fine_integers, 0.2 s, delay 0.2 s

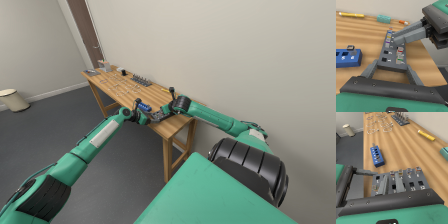R 532 -474 66, 79 -15 -59, -18 -98 0, 19. L 552 -404 20, -16 -83 -53, -98 19 1, 80. Camera 112 -66 503, 53 -57 -62, -73 -68 0
53245,-47371,6583,27205,-2472,13728,1872,55170,-40418,1972,14295,-17192,7888,7957

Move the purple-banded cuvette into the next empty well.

55869,-47892,4665,27175,-2596,13693,1872,55184,-40420,1936,14269,-17140,7898,6971
